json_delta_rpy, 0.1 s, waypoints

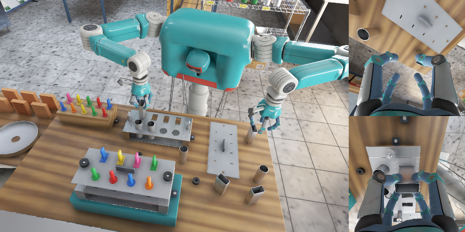R 405 -166 137, 0 0 -100, -84 54 0, 30, tips 0 -21 121, 22 0 121, 0 22 121, -22 0 122. L 368 341 184, 0 0 -100, 0 -100 0, 50, tips 0 32 123, 32 0 123, 0 -31 123, -32 0 123. Camera 1059 209 810, -67 -23 -70, -36 93 5

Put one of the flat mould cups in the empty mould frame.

{"right": {"position": {"x": 0.2, "y": -0.3, "z": -26.1}, "rotation": {"roll": 0.0, "pitch": 0.0, "yaw": -0.2}, "grip": 0.12, "thumb": {"thumb_x": 0.0, "thumb_y": 25.0, "thumb_z": -15.0}, "index": {"index_x": -36.0, "index_y": 0.0, "index_z": -25.0}, "middle": {"middle_x": 0.0, "middle_y": -36.2, "middle_z": -26.7}, "ring": {"ring_x": 36.6, "ring_y": 0.0, "ring_z": -26.6}}, "left": {"position": {"x": 0.2, "y": -0.6, "z": 0.4}, "rotation": {"roll": 0.0, "pitch": 0.0, "yaw": -0.3}, "grip": 0.40, "index": {"index_x": -0.1, "index_y": 0.0, "index_z": 0.6}, "middle": {"middle_x": 0.0, "middle_y": 0.1, "middle_z": 0.6}, "ring": {"ring_x": 0.1, "ring_y": 0.0, "ring_z": 0.6}}}
